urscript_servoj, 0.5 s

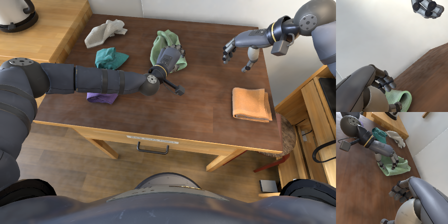R joints 47 56 -39 109 79 -73 -10, 518 -229 933, 0 0 -100, 64 77 0, 50, tips 15 14 124, 21 79 125, 4 79 125, -12 80 122, -27 82 110. L joints 70 22 -108 92 151 48 -67, 624 -47 842, 60 -32 -73, -65 34 -68, 30, tips 15 -24 124, 21 -69 125, 4 -69 125, -12 -70 122, -28 -71 109. Torso joints 655. Base. Head 0 62. Camera 114 0 1347, 47 0 -88, 0 -100 0
servoj([0.8222, 0.9778, -0.6841, 1.9032, 1.3704, -1.2683, -0.1775]) # right
rq_move(122) # right
set_thumb([0.015, 0.014, 0.124]) # right
set_index([0.021, 0.079, 0.125]) # right
set_middle([0.004, 0.079, 0.125]) # right
set_ring([-0.012, 0.080, 0.122]) # right
set_little([-0.027, 0.082, 0.110]) # right
servoj([1.2273, 0.3898, -1.8824, 1.5970, 2.6402, 0.8429, -1.1630]) # left
rq_move(174) # left
set_thumb([0.015, -0.024, 0.124]) # left
set_index([0.021, -0.069, 0.125]) # left
set_middle([0.004, -0.069, 0.125]) # left
set_ring([-0.012, -0.070, 0.122]) # left
set_little([-0.028, -0.071, 0.109]) # left
set_torso([0.655])
set_base([0.000, 0.000, 0.0000])
set_head([0.0004, 1.0821])

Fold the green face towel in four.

set_index([0.021, 0.079, 0.126]) # right
set_middle([0.004, 0.079, 0.126]) # right
set_little([-0.027, 0.081, 0.110]) # right
servoj([1.1427, 0.2374, -1.8283, 1.5141, 2.7209, 1.1513, -1.2403]) # left
set_index([0.021, -0.070, 0.125]) # left
set_little([-0.028, -0.072, 0.109]) # left
set_base([0.000, 0.000, 0.0001])
